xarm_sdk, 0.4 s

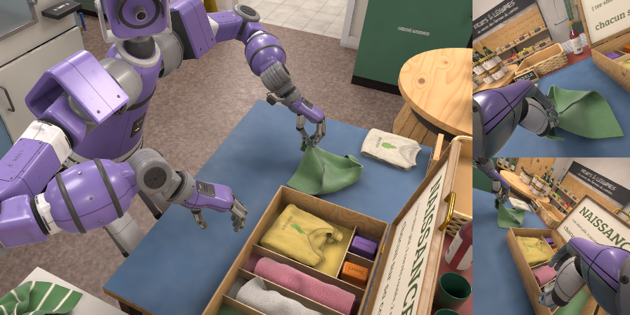R 398 -191 990, 8 7 -99, 81 57 11, 52, tips 15 13 124, 21 80 125, 4 81 126, -13 81 122. L 452 276 890, 13 -13 -98, -97 -21 -10, 0, tips 20 -44 122, 22 -59 126, 6 -56 125, -12 -50 122. Base. Camera 694 -704 1699, -33 67 -66, 89 45 0
right.set_servo_cartesian([397.7, -190.8, 989.7, 173.8, -0.5, 125.3])
right.set_gripper_position(461)
right.move_thumb(14.9, 13.2, 124.4)
right.move_index(20.9, 79.8, 125.3)
right.move_middle(3.9, 80.7, 125.6)
right.move_ring(-12.9, 81.2, 122.1)
left.set_servo_cartesian([451.8, 276.3, 890.2, -173.9, -8.8, -78.7])
left.set_gripper_position(0)
left.move_thumb(19.8, -44.5, 121.6)
left.move_index(22.4, -58.6, 125.9)
left.move_middle(5.6, -55.7, 125.4)
left.move_ring(-12.3, -49.9, 121.5)
base.move(0.0, 0.0, 0.0)

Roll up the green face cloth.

right.set_servo_cartesian([397.7, -191.1, 989.6, 173.8, -0.5, 125.3])
right.move_thumb(14.9, 12.7, 124.4)
right.move_index(20.9, 79.5, 125.3)
right.move_middle(3.9, 80.6, 125.6)
right.move_ring(-12.9, 81.0, 122.0)
left.set_servo_cartesian([417.1, 310.2, 867.6, -174.2, -8.9, -83.1])
left.move_thumb(21.0, -78.1, 100.5)
left.move_index(18.9, -31.4, 112.5)
left.move_middle(5.2, -42.5, 118.4)
left.move_ring(-12.3, -50.4, 121.6)
base.move(-0.1, 0.2, 0.0)
